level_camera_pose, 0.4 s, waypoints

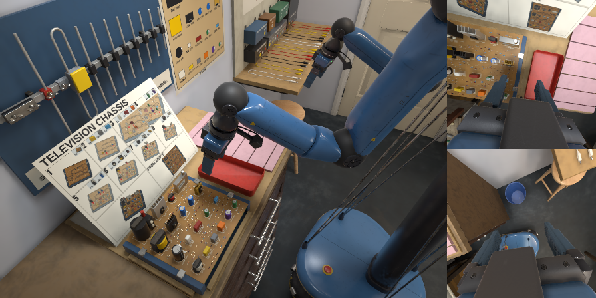R 346 590 1018, -23 96 19, 64 0 77, 94. L -52 545 525, -24 96 12, 47 0 88, 61. Base. Camera 707, -3 69 72, 100 4 0
R586647505477596519564500577094 L487636381476596512547500588061 B500500500

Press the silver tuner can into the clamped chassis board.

L499637381477597512547500588061
